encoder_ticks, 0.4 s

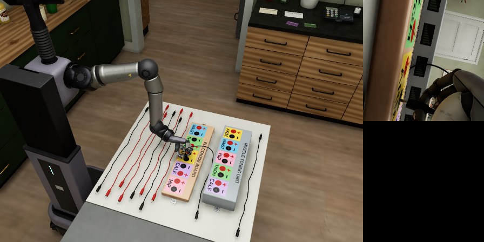R joints 137 64 -56 108 -153 -69 136, 44 -643 50, -64 -53 -56, 43 -85 31, 2, tips 12 27 91, 16 45 92, 5 38 52, -9 37 46. Torso joints 779. Base. Camera -842 -940 1185, 68 25 -69, 35 -94 1
3612,2778,1415,3277,304,1259,3600,2,12,27,91,16,45,92,5,38,52,-9,37,46,779,0,0,2048

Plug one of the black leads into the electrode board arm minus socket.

3616,2746,1404,3273,322,1348,3555,0,16,41,84,19,34,85,5,39,52,-9,37,46,779,0,0,2048
